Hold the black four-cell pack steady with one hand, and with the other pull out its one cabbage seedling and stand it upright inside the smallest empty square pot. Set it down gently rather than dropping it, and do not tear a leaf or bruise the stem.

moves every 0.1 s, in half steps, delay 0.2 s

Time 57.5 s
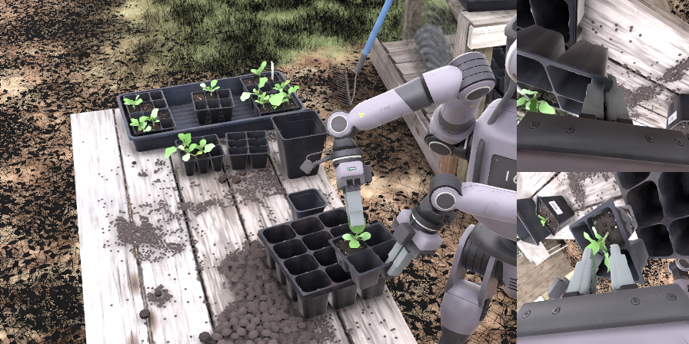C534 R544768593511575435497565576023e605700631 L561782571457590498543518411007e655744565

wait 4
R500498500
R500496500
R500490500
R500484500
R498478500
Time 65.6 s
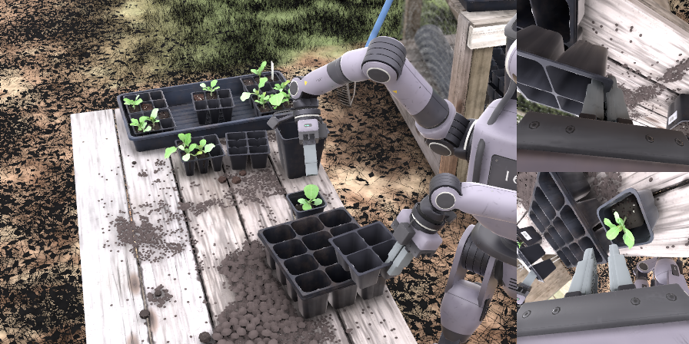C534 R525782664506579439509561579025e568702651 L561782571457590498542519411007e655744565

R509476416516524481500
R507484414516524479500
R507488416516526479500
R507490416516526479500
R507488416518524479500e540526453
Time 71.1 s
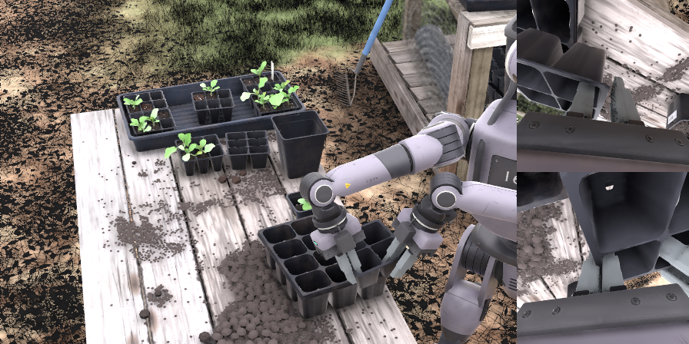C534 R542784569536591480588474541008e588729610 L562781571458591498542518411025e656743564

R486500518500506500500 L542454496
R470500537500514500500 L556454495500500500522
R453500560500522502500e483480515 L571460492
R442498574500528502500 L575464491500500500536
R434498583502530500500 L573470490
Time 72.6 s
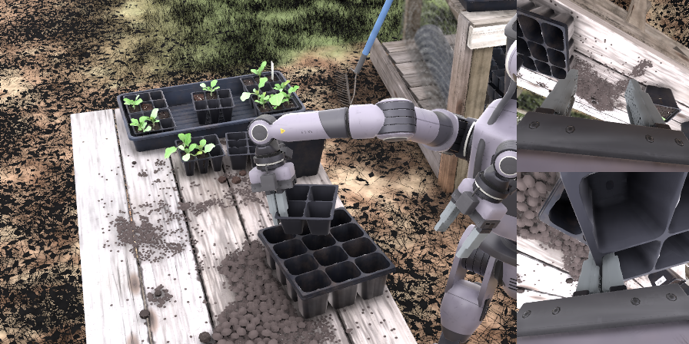C534 R500784622514592463594476476008e561723629 L590762569457590498542518411066e678733548

R429498588502532502500
R431498588500534502500
R431500588500534502500
R431504588500532502500
R434512587500532502500
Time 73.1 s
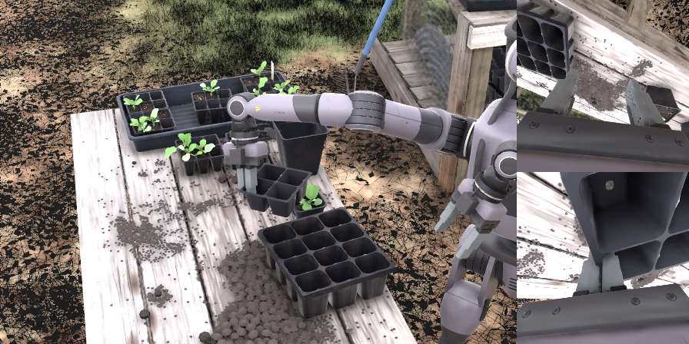C534 R481783647501592461582477448008e547727645 L590762569457590498542518411066e678733548

R434522585500534502500
R440532578502534502500
R445544571502534502500
R454554556500534502500
R467566540500534502500
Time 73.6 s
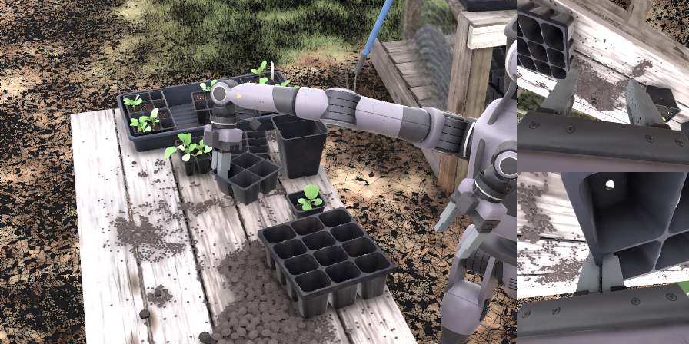C534 R464789670488592463562478425008e537738664 L590762569457590498542518411066e678733548

R479570524500532502500
R487568514500528502500
R492560509502520500500
R497548504502512500500
R500536500500506500500
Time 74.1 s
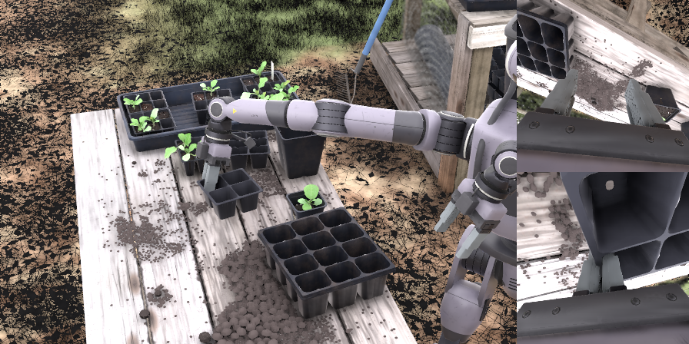C534 R457807679476592468538479410008e535747665 L590762569458591498542518411066e678733548

R500524500
R500516502500502500500
R500510500
R500504498
hold
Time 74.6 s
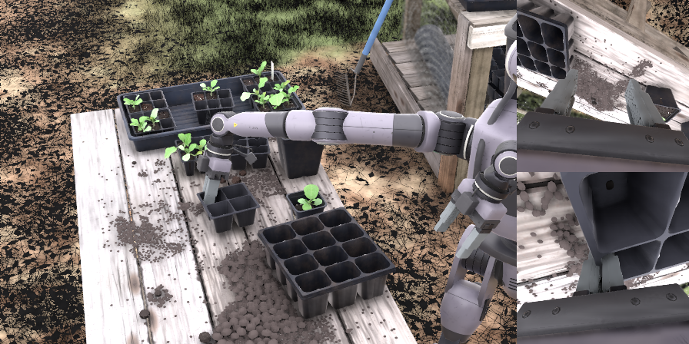C534 R457815679475592470534479408008e534750665 L589762569458591498542518411066e678733548

R500500500
hold
hold
R500500500500500500518
hold
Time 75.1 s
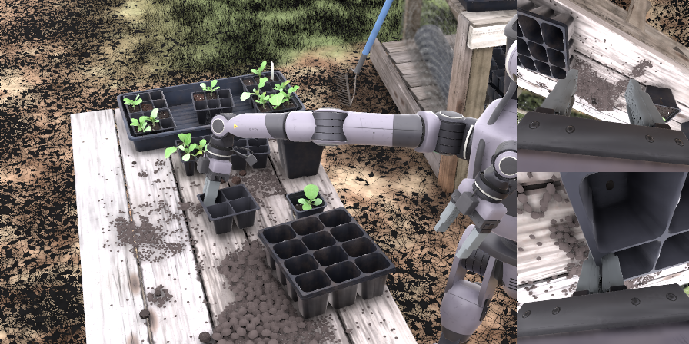C534 R457815679475592470534479408008e534750665 L590762569458591498542518411066e678733548

hold
hold
hold
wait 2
R502494502
R503486505
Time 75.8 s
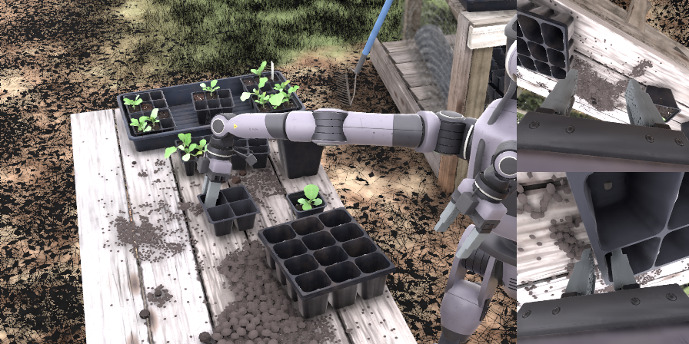C534 R457815679475592470534479408026e534750665 L590762569458591498542518411066e678733548

R509472508
R512460513500500500505
R513448515
R515440515500500500519e512456500
R520428512
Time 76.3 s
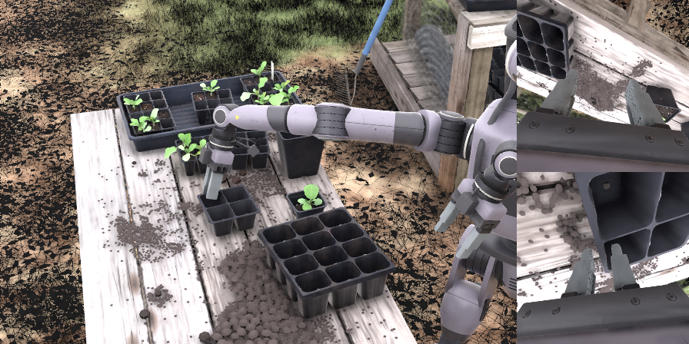C534 R459807682475592470534479408026e535744664 L590762569458591498543518411066e678733548

R523420509500500500520
R523418507
R521424506500500500506
R518444504
R510464500
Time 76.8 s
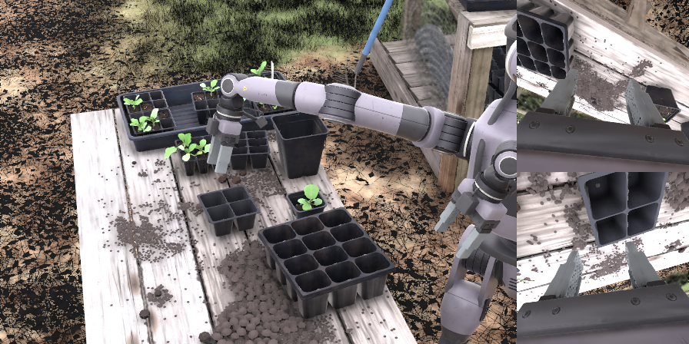C534 R465786684474592470534479408066e540730662 L590762569458591498542518411066e678733548

R504484501
L500500500
R500500500
R500500500
hold
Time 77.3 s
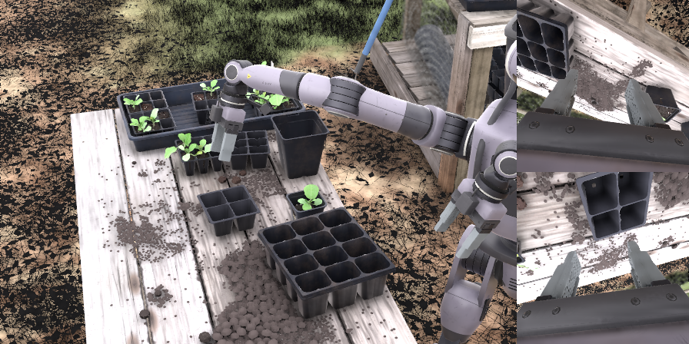C534 R467781684474592470534479408066e541728662 L590762569458591498542518411066e678733548

hold
hold
hold
hold
hold
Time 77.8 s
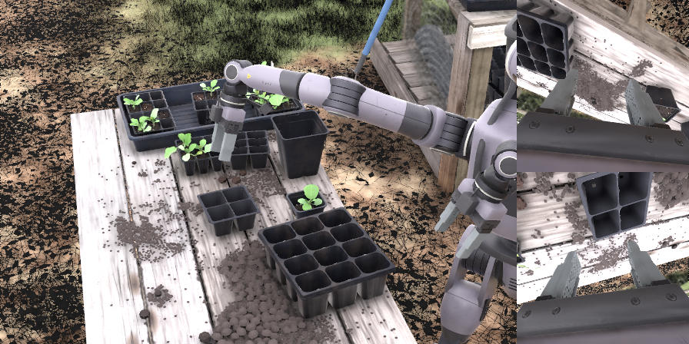C534 R467781684474592470534479408066e541728662 L590762569458591498542518411066e678733548

done
